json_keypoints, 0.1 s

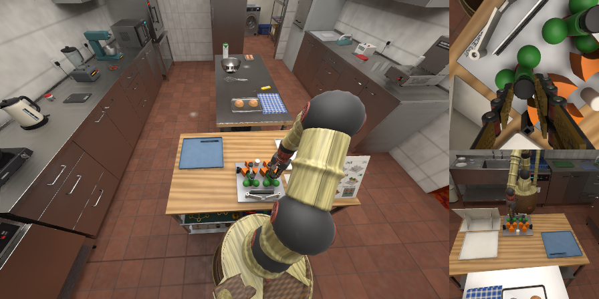R 340 -319 963, 0 0 -100, 92 38 0, 30. Base. Camera 45 155 1792, 57 -26 -78, -42 -91 0
{"arm": {"points": [340.1, -319.2, 1083.5, 317.2, -328.7, 963.4, 363.3, -309.6, 963.5]}, "base": [0.0, 0.0, 0.000]}

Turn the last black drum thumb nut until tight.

{"arm": {"points": [340.1, -318.7, 1083.9, 330.1, -317.3, 963.9, 350.1, -319.7, 963.9]}, "base": [0.1, 0.2, 0.000]}
